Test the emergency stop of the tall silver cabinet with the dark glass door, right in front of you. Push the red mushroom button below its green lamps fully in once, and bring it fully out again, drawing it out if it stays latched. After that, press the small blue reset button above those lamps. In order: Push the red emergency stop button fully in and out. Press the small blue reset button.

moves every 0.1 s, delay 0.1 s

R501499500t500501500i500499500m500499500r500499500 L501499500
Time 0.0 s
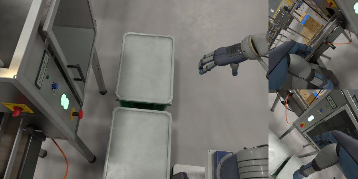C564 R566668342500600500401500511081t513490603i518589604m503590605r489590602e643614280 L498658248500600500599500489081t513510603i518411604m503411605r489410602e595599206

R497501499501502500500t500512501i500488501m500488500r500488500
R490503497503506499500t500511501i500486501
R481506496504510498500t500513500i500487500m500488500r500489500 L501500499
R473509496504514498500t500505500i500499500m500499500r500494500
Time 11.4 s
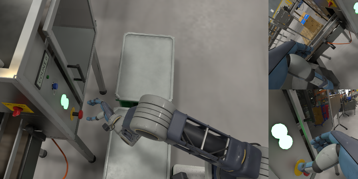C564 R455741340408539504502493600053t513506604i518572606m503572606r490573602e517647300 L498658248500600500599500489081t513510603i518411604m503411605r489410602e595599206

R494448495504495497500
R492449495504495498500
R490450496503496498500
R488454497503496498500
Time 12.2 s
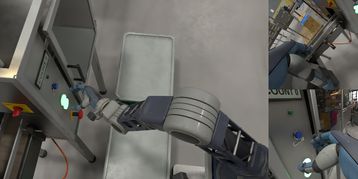C564 R446705338411545498490485598053t513506604i518572606m503572606r490573602e533623292 L498658248500600500599500489081t513510603i518411604m503411605r489410602e595599206

hold
hold
R501499499500500500500
hold
R496498500
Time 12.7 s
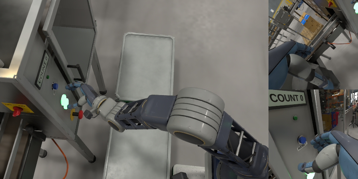C564 R445703338411545497489485598053t513506604i518572606m503572606r490573602e533623292 L498658248500600500599500489081t513510603i518411604m503411605r489410602e595599206

R488498502
R483498502
R484498502
R487498501
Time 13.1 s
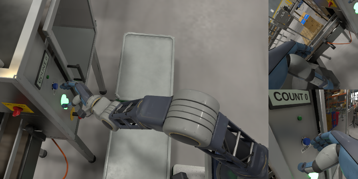C564 R439702339411545497489485598053t513506604i518572606m503572606r490573602e532625292 L498658248500600500599500489081t513510603i518411604m503411605r489410602e595599206

R489499501
R492499500
hold
Ri501503500
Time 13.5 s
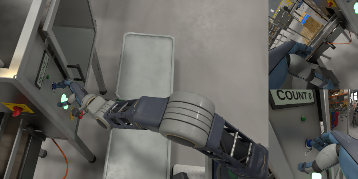C564 R436702340411545499491484598052t513506604i516570605m503572606r490573602e529627291 L498658248500600500599500489081t513510603i518411604m503411605r489410602e595599206

hold
Ri502504500
R502500497
R512500496i503504501
R526499497t500489500i502515500m500511500r500511500
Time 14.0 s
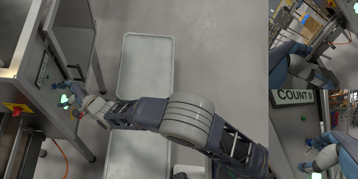C564 R437702339411545498490484598053t513506604i517572605m503572606r490573602e530627291 L498658248500600500599500489081t513510603i518411604m503411605r489410602e595599206

R538499496
R544498496i499507499
R545499495i499499500
R540499496i499498500
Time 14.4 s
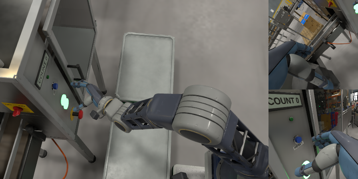C564 R455702337411545498489484598076t513495604i518584605m503583606r490583602e538619292 L498658248500600500599500489081t513510603i518411604m503411605r489410602e595599206

R530499497
R519499498
hold
R503499500
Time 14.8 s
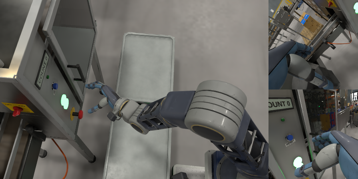C564 R463702336411545497489485598075t513495604i518583605m503583606r490583602e542616292 L498658248500600500599500489081t513510603i518411604m503411605r489410602e595599206

hold
hold
hold
hold
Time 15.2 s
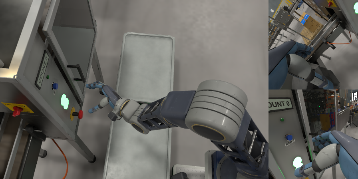C564 R463702336411545497489485598075t513495604i518583605m503583606r490583602e542616292 L498658248500600500599500489081t513510603i518411604m503411605r489410602e595599206

hold
hold
hold
hold
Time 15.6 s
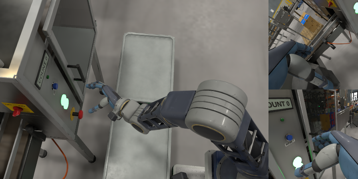C564 R463702336411545497489485598075t513495604i518583605m503583606r490583602e542616292 L498658248500600500599500489081t513510603i518411604m503411605r489410602e595599206

done
